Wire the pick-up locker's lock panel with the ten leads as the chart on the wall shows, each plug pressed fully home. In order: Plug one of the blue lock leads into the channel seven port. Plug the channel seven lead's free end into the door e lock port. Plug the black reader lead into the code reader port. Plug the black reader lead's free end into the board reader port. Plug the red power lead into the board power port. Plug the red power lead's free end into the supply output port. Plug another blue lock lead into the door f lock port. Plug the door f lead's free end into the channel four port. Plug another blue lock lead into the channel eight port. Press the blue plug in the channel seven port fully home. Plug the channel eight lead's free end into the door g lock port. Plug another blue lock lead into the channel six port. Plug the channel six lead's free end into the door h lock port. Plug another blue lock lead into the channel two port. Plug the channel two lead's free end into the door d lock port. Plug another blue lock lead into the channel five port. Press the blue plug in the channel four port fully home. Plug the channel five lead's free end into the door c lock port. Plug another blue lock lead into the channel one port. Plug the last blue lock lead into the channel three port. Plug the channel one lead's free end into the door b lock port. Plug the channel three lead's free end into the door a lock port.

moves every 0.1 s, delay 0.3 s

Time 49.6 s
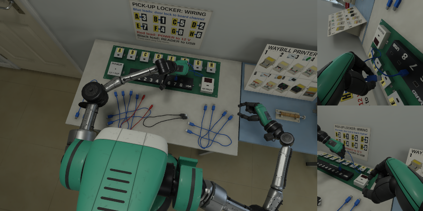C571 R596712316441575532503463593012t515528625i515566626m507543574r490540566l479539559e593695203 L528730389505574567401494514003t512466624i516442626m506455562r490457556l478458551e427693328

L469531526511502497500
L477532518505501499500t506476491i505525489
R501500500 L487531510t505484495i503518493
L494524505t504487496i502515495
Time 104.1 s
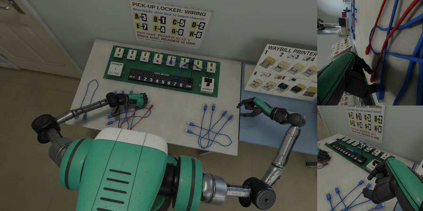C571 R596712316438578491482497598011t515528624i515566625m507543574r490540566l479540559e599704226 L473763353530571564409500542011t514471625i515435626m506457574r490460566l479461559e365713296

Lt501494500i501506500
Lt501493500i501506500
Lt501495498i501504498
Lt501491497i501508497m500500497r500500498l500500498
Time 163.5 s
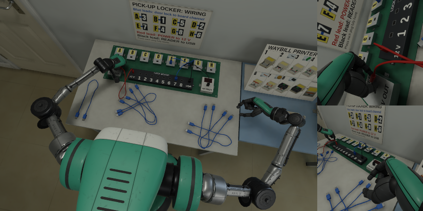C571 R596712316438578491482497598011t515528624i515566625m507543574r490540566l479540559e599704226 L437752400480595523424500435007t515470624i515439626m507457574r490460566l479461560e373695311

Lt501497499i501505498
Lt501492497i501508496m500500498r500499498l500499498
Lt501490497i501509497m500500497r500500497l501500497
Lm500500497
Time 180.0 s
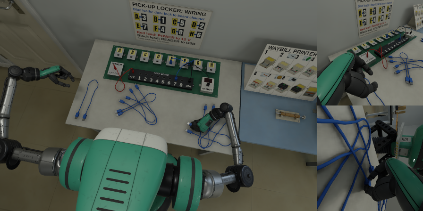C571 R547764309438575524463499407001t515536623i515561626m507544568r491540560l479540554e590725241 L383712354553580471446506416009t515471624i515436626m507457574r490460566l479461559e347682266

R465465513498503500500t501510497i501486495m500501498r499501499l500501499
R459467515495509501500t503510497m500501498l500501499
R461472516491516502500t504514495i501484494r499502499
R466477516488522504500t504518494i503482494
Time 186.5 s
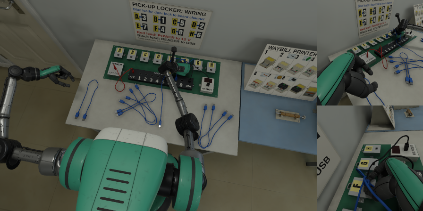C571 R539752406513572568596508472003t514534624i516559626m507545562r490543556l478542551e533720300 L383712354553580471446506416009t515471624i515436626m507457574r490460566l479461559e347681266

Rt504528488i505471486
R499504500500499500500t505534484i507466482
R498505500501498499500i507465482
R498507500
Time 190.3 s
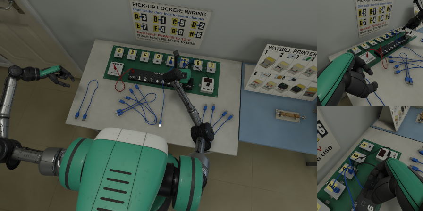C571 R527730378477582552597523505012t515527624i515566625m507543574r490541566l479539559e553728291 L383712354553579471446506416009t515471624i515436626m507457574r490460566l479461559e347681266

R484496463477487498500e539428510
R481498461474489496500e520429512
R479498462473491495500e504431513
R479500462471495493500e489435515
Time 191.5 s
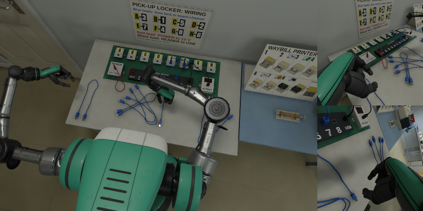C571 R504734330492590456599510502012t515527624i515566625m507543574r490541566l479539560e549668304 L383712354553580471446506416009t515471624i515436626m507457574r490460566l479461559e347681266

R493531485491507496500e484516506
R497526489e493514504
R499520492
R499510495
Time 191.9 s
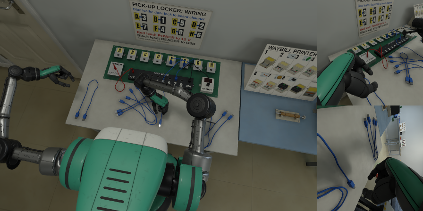C571 R500747321493580440599500488012t515527624i515566625m507543574r490541566l479539560e538671307 L383712354553580471446506416009t515471624i515436626m507457574r490460566l479461559e347681266

R500502499
hold
hold
R503509497500502500500
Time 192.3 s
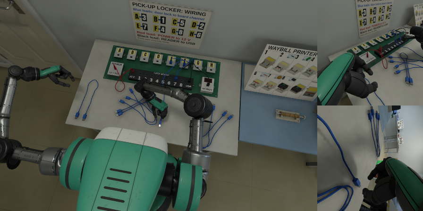C571 R499752318493579439599500487012t515527624i515566625m507543574r490541566l479539560e537673308 L383712354553580471446506416009t515471624i515436626m507457574r490460566l479461559e347682266

R506518494500504500500
R507523492500505501500
R507523492501504501500
R504519493501502500500
R501514494
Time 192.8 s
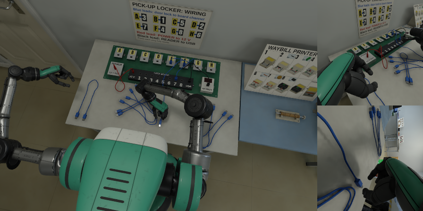C571 R501757317490579439599500484012t515527624i515566625m507543574r490541566l479539560e540676308 L383712354553579471446506416009t515471624i515436626m507457574r490460566l479461559e347682266

R499507497
R499503499
hold
Rt501506499i501494499m500500499r500500499l500500499
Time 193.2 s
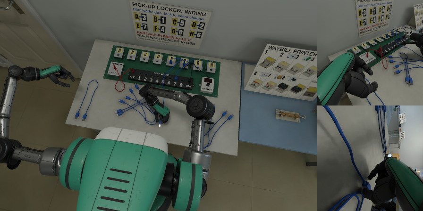C571 R502764314488579440598500481012t515527624i515566625m507543574r490541566l479539560e541679308 L383712354553580471446506416009t515471624i515436626m507457574r490460566l479461559e347682266

Rt501512497i502488497m500500497r500500497l500500497
Rt502520494i503480494
Rt503521493i504479492m500500497r500500497
Ri503482493m500500497r500500497l501501498
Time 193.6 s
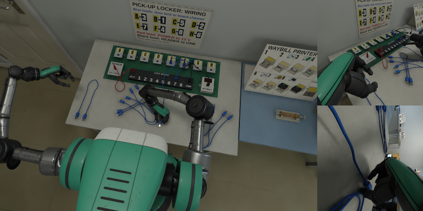C571 R502764314489579440598500481006t515532623i515564624m507543573r490541565l479540559e540679308 L383712354553580471446506416009t515471624i515436626m507457574r490460566l479461559e347682266

Rt502517494i503482493m500500497l501501498
Rt502517493i503481493m500500497r500500497l501501498
Rt502519493m500500497r500501497l500500498
R500499500i503480492m500500497l500500498
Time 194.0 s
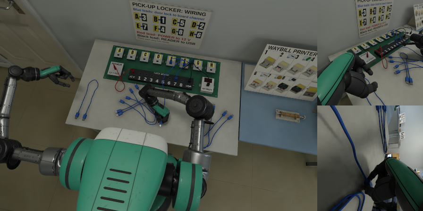C571 R502764314489579440598500481000t516537622i516559623m507543569r490541561l479540555e540679308 L383712354553580471446506416009t515471624i515436626m507457574r490460566l479461559e347682266

R500490500
R500478500500500501500t502517494i503482494m500500497r500501497l500501498
R502466503504499504500t501510497i502490497e512475494
R504459507508498507500t501508497i502492497m500501498l500501498e520467489
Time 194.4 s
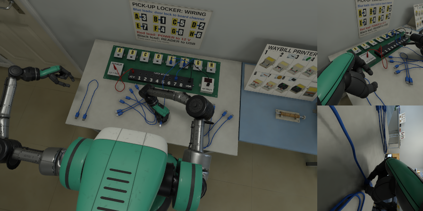C571 R502763314488579440598500481000t515537623i516559624m507543566r490541558l479541553e541679308 L383712354553579471446506416009t515471624i515436626m507457574r490460566l479461559e347682266

R506456512513497511500t501511496i502489496r500501499e529463483
R507457515517496514500t501514495i502486495m500501499
R508461518520494515500t502516494i502484494
R509466522521493516500t502519493i503482493
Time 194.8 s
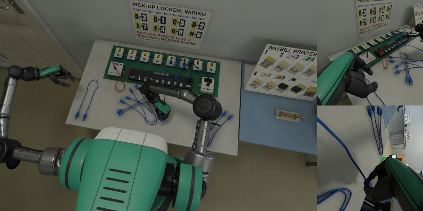C571 R503748317482584449598512484001t515536623i516559624m507544563r490542556l478542551e549666304 L383712354553579471446506416009t515471624i515436626m507457574r490460566l479461559e347681266

R510474525522492516500t503521491i504480491
R512481528523491516500t502518493i503483493
R512487531523490515500t501510497i500490497
R512491532524489514500t502508498i499491497e531503475
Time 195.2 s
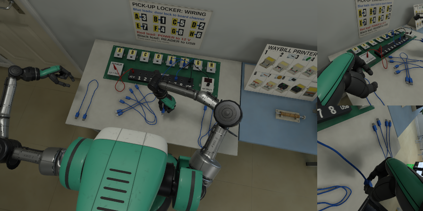C571 R505735326467589469594534498000t515537623i516559624m507545562r490543556l478542551e561658296 L383712354554579471446506416009t515471624i515436626m507457574r490460566l479461559e347682266

R512495532524487512500t502511496i501489496e529507476
R512497532525486511500t503514495i503486495e527511477
R511501532525486510500t503516494i503484494e525516479
R511502533525485509500t502518492i503481492e521518482
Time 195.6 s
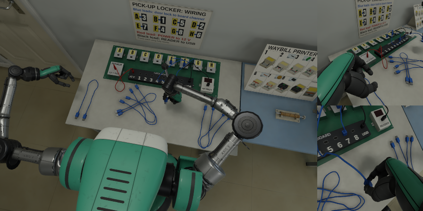C571 R509730340451587492583549525001t515536623i516559625m507545562r490543556l478542551e575658286 L383712354553579471446506416009t515471624i515436626m507457574r490460566l479461559e347681266

R509503535524484508500t503521491i503479491
R507503536524484507500
R504505537524484506500t503521492i504478491
R500506538524484504500i501478490
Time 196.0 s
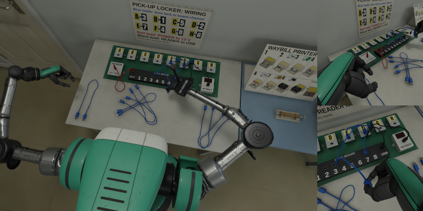C571 R512729356437577510564544563000t515537623i516559625m507545562r490543556l478542551e586666276 L383712354553580471446506416009t515471624i515436626m507457574r490460566l479461559e347682266

R492508538523483503500e496515511
R484510537522484502500
R476514533521485501500
R472520529518487500500
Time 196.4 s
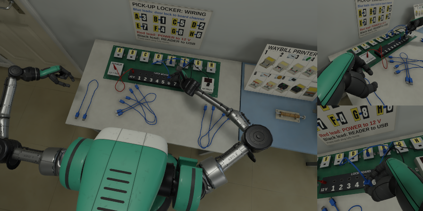C571 R511731371429568517543523587000t515537623i517559625m507545562r490543556l478542551e588673277 L383712354553580471446506416009t515471624i515436626m507457574r490460566l479461559e347681266

R474525523512491500500
R480529517506496500500
R488529510t504521491
R494525505
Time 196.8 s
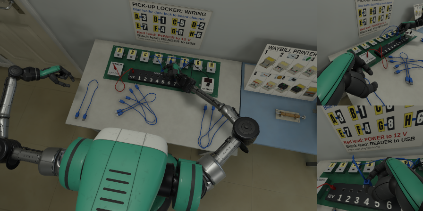C571 R501738383425563519525501597000t515537623i518559625m507545562r490543556l478542551e581683287 L383712354553580471446506416009t515471624i515436626m507457574r490460566l479461559e347681266

R498515502t504518493i501481492
Rt503511497i500488496
Rt503508497i500491497
R499501499500500500500
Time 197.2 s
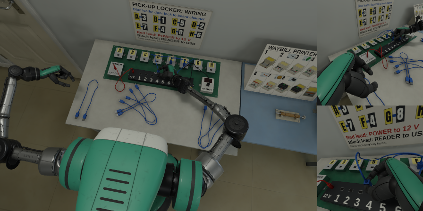C571 R498747386424562519524499597000t515537623i516559625m507545562r490543556l478542551e578692289 L383712354553580471446506416009t515471624i515436626m507457574r490460566l479461559e347681266

Rt501509497i501491497
R500500500
hold
R500500500501499500500
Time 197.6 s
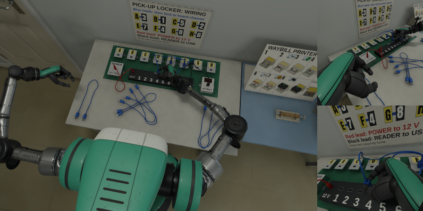C571 R498748386424562520524499597001t517536623i516559625m507545562r490543556l478542551e578692289 L383712354553580471446506416009t515471624i515436626m507457574r490460566l479461559e347681266

R500503499504498501500
R500507498508496501500
R501509498510495501500t500510497i502490497
R502508498509496501500t499509497i501491497
R501505498505498500500
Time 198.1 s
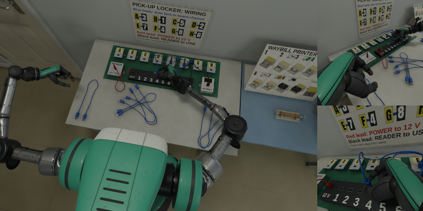C571 R497748386424562520523497597001t517536624i516559625m507545562r490543556l478542551e578694289 L383712354553579471446506416009t515471624i515436626m507457574r490460566l479461559e347681266

R500502499502499500500t500510497i502489497
Rt500509497i501491497
hold
R500500499500501501500
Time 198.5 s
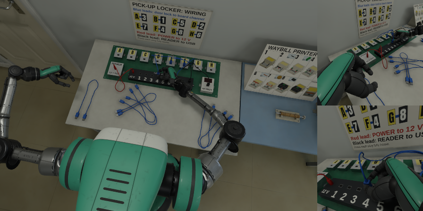C571 R498751385422559522517486597001t516536623i516559625m507545562r490543556l478542551e579703286 L383712354553580471446506416009t515471624i515436626m507457574r490460566l479461559e347681266

R500500499498502502500
R500500498496503502500
hold
R500500499
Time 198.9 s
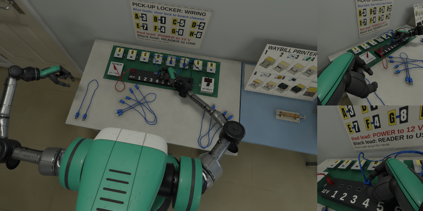C571 R497751385422558523517486597001t516536623i516559625m507545562r490543556l478542551e579704285 L383712354553580471446506416009t515471624i515436626m507457574r490460566l479461559e347681266

R500502500
R500505500
R500506500
R500505500
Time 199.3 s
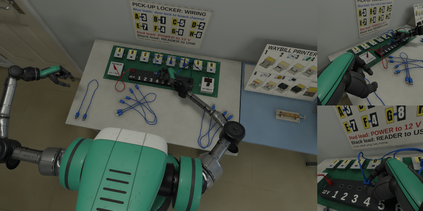C571 R497751384422558523520489597001t516536623i516559625m507545562r490543556l478542551e579704285 L383712354553579471446506416009t515471624i515436626m507457574r490460566l479461559e347681266

Rt500510497i502489496
Rt499512496i502487495
Rt500515495i503484494
Rt500518493i503482493
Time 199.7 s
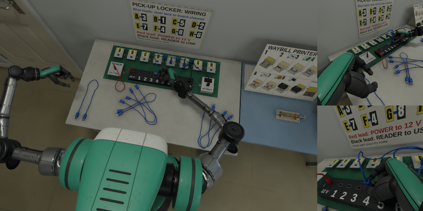C571 R497753385422558523520489597001t517536623i516559625m507545562r490543556l478542551e579705285 L383712354553580471446506416009t515471624i515436626m507457574r490460566l479461559e347681266

Rt501524489i505476489
R500504499t502529487i506472486
R500505499499500500500t502529486i506471485
R500507498t501529486i506470485
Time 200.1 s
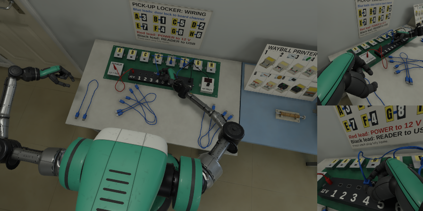C571 R497753385422558523520489597000t517537623i516559625m507545562r490543556l478542551e579705285 L383712354553580471446506416009t515471624i515436626m507457574r490460566l479461559e347681266

R499509497
R499510496
R500511496
R500513496
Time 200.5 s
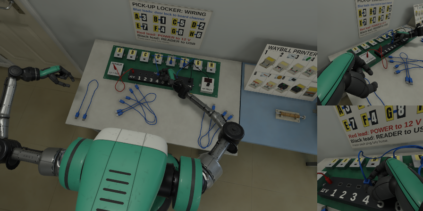C571 R497754384422558523520489597000t517538623i516559625m507545562r490543556l478542551e579706285 L383712354553580471446506416009t515471624i515436626m507457574r490460566l479461559e347681266

R500515496
R500516496t502527487
R499516496
R499516496
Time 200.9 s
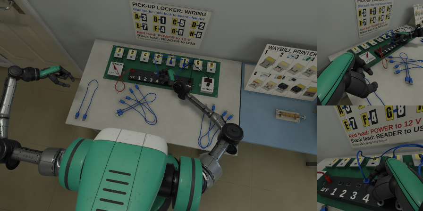C571 R497754384421557523520488597000t517539623i516560625m507545562r490543556l478542551e579708284 L383712354553580471446506416009t515471624i515436626m507457574r490460566l479461559e347681266

hold
hold
R500514497495500501500
R500513499492501502500
hold
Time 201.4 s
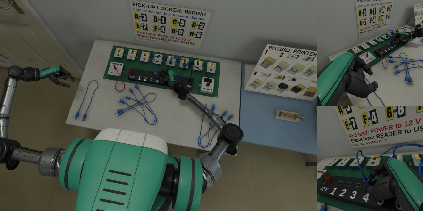C571 R497755384422557524520488597000t518539623i516560625m507545562r490543556l478542551e579708284 L383712354553580471446506416009t515471624i515436626m507457574r490460566l479461559e347681266

R500514498
R501515498
hold
hold
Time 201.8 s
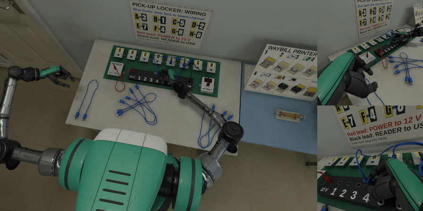C571 R497755384421558521521493597000t518539623i516560625m507545562r490543556l478542551e578705286 L383712354553580471446506416009t515471624i515436626m507457574r490460566l479461559e347681266

R501513498
hold
hold
R502507500
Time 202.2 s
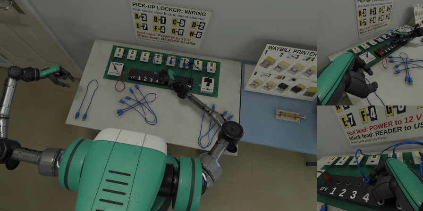C571 R497756384422559521521493597000t518539623i516560625m507545562r490543556l478542551e578705286 L383712353554580471446506416009t515471624i515436626m507457574r490460566l479461559e347681266

R502502502
R502500502
R502498501
hold
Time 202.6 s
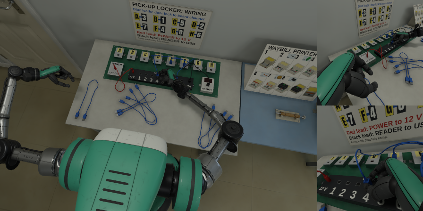C571 R497756384422559521521494598000t517539623i516560625m507545562r490543556l478542551e578704287 L383712354553579471446506416009t515471624i515436626m507457574r490460566l479461559e347681266

Rt503528486i506470485
hold
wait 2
Re501505498
Re501512496
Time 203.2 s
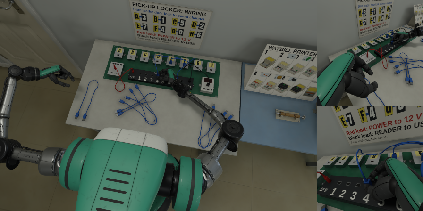C571 R497755384421558520521495598000t517539623i516560625m507545562r490543556l478542551e578703287 L383712354553580471446506416009t515471624i515436626m507457574r490460566l479461559e347681266

Re501516494
Re499518492
R501500500e498521491
R501500499500499501500e496523491
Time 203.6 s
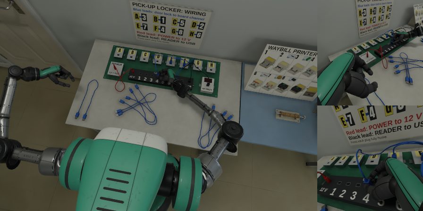C571 R497755384422559520522495598000t517538623i516560625m507545562r490543556l478542551e578707285 L383712354553579471446506416009t515471624i515436626m507457574r490460566l479461559e347682266

Re495525490
Re493527489
R501501499t503525488i505473487e490528489
Rt503527487i506471486e487529489
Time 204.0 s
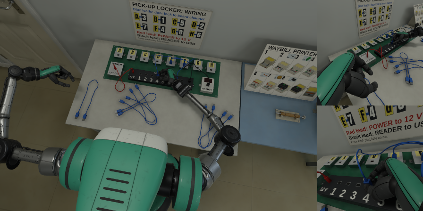C571 R497755385422559520521495598000t517539623i516560625m507545562r490543556l478542551e577716282 L383712354553579471446506416009t515471624i515436626m507457574r490460566l479461559e347681266

Rt503528486i506470485e484529489
R501501499e481530489
R501502499499500502500e478530489
R500502498e474530489
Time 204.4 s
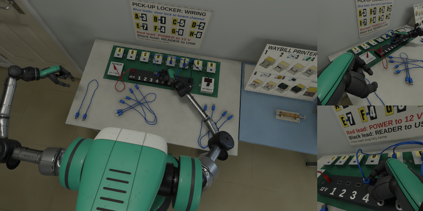C571 R497755385422559520521494598000t517539623i516560625m507545562r490543556l478542551e572728277 L383712354553580471446506416009t515471624i515436626m507457574r490460566l479461559e347681266

Re470528489
Re466526490
R500503498t503523490i505475489e464524491
Rt501509497i502490497e475516494
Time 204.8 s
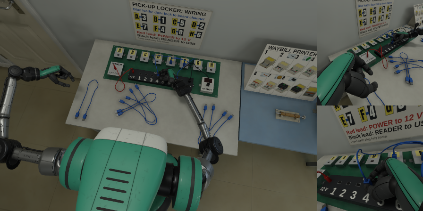C571 R497754385422559520521495598000t517539623i516560625m507545562r490543556l478542551e561740273 L383712354553579471446506416009t515471624i515436626m507457574r490460566l479461559e347681266

R500504499t500499500i500501500
Rt500499500i500501500
R502503499t500498500i500501500
R507496498t500498500i500501500
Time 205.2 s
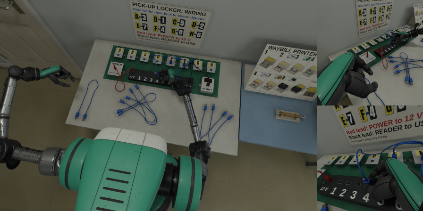C571 R497754385422559520521494598000t517538623i516561625m507545562r490543556l478542551e552746271 L383712354553579471446506416009t515471624i515436626m507457574r490460566l479461559e347681266

R515487496500500502500t500497500i500502500
R523473492501499499500i500501499
R529463488502498495500
R533456483503496490500t500497500m500499503r500499502l500499501
